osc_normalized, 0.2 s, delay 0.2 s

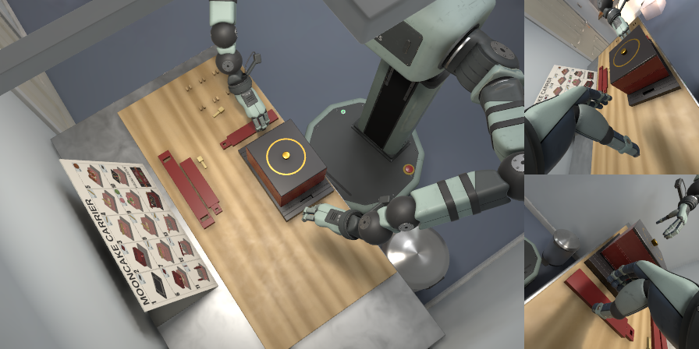R 411 -175 56, 1 7 -100, 17 98 7, 44, tips 13 11 105, 18 68 106, 4 68 106, -10 68 102. L 518 188 176, 1 0 -100, -29 96 0, 81, tips 12 10 103, 17 -88 105, 3 -90 105, -11 -90 102. Base. Camera 806 310 1351, -21 -26 -94, -72 69 -3

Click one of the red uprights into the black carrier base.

[0.008, -0.001, -0.092, 0.000, 0.000, 0.000, -0.10, 0.000, 0.000, 0.000, 0.000, 0.000, 0.000, 0.000, 0.000, 0.000, 0.000, 0.000, 0.000, 0.000, 0.000, 0.000, 0.000, 0.000, 0.000, -1.00, 0.000, 0.000, 0.000, 0.000, 0.000, 0.000, 0.000, 0.000, 0.000, 0.000, 0.000, 0.000, 0.000, 0.000, 0.000]
